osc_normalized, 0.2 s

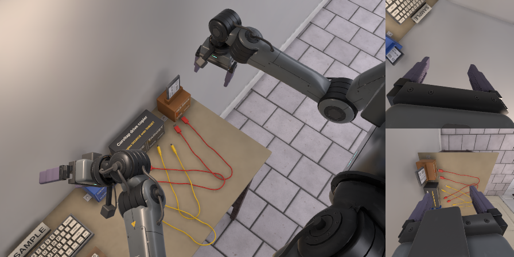R 536 -163 1171, 6 9 -99, -98 -18 -7, 94. L 583 378 1279, 69 48 -54, 30 50 82, 94. Base. Camera 148 453 2144, 29 -38 -88, -78 -62 2

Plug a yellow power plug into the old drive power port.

[0.000, 0.000, 0.000, 0.000, 0.000, 0.000, -1.00, -0.108, 0.027, -0.062, 0.377, 0.221, -0.338, -1.00, 0.000, 0.000, 0.000]
